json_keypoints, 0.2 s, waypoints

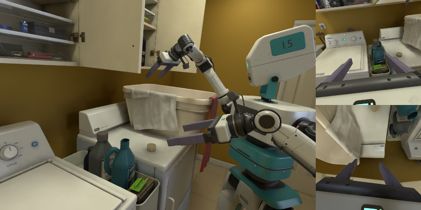R 533 -328 450, 35 -66 -66, 88 48 -1, 85. L 557 119 288, 63 -67 -40, -71 -70 4, 128. Camera 813 627 510, -31 -93 -22, -95 30 8
{"right": {"points": [491.0, -248.7, 529.4, 486.6, -353.3, 450.6, 579.1, -303.2, 449.1]}, "left": {"points": [481.9, 198.5, 336.5, 504.2, 66.9, 291.2, 610.0, 170.2, 284.9]}}

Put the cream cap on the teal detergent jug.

{"right": {"points": [492.3, -223.7, 486.7, 476.4, -325.1, 405.4, 573.3, -284.2, 403.4]}, "left": {"points": [509.0, 183.6, 309.3, 525.9, 51.0, 264.7, 636.1, 149.6, 258.7]}}
